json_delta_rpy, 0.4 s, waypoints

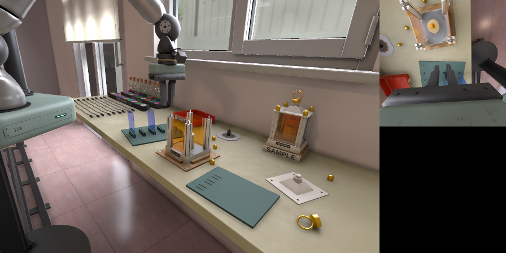R 472 231 901, 1 0 -100, -61 -79 0, 17. Base. Camera 715 -400 1052, -23 91 -33, 96 26 5

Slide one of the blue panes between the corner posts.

{"arm": {"position": {"x": -81.6, "y": 95.1, "z": -19.9}, "rotation": {"roll": -0.2, "pitch": 0.2, "yaw": -6.5}}, "base": {"forward": -0.1, "left": 0.1, "turn_left": 0.0}}
